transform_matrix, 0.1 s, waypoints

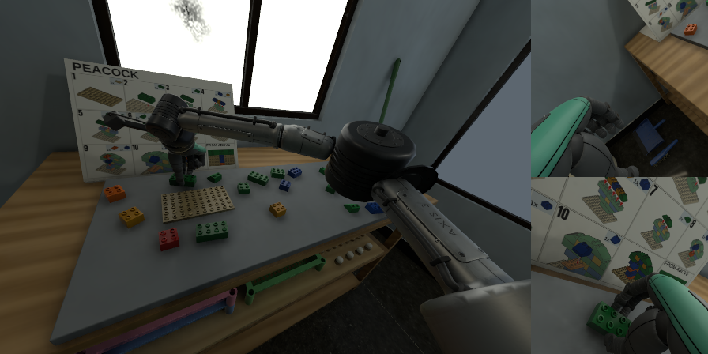R 714 -75 38, 0 0 -100, 93 -36 0, 26, tips 15 25 124, 24 66 125, 6 66 125, -10 40 63, -21 39 57. L 401 419 217, -1 0 -100, -100 9 1, 53, tips 15 -13 125, 21 -81 125, 4 -81 126, -12 -82 122, -27 -84 109. Base. Head -28 12. Camera 260 -44 341, 71 -47 -52, -44 -88 19
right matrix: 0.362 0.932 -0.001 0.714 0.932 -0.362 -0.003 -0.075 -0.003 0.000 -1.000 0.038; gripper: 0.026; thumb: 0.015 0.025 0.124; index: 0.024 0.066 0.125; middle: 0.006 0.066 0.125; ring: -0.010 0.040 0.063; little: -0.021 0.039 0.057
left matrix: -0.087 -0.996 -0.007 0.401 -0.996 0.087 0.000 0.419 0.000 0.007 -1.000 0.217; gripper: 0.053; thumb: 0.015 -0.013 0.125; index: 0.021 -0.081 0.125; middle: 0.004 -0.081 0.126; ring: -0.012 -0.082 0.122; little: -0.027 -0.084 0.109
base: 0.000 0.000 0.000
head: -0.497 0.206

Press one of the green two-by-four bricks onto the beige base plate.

right matrix: 0.370 0.929 -0.002 0.714 0.929 -0.370 -0.001 -0.076 -0.001 -0.002 -1.000 0.045; gripper: 0.011; thumb: 0.018 0.056 0.113; index: 0.022 0.050 0.120; middle: 0.005 0.051 0.119; ring: -0.010 0.040 0.061; little: -0.020 0.040 0.055
left matrix: -0.085 -0.996 -0.005 0.400 -0.996 0.085 -0.006 0.419 0.006 0.005 -1.000 0.218; index: 0.021 -0.082 0.126
head: -0.487 0.202
